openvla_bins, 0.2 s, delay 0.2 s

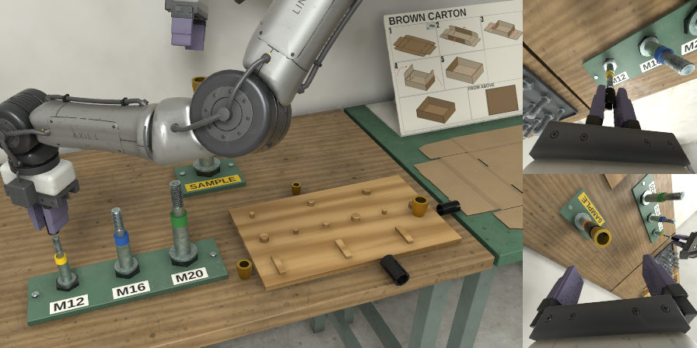R -146 -264 1089, -8 98 16, -11 15 -98, 94. L -330 71 855, 1 84 54, 94 18 -30, 17. Base. Camera 672, -1 -84 -55

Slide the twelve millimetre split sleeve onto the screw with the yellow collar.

128 128 128 128 128 128 255 129 137 134 128 128 128 30 128 128 128
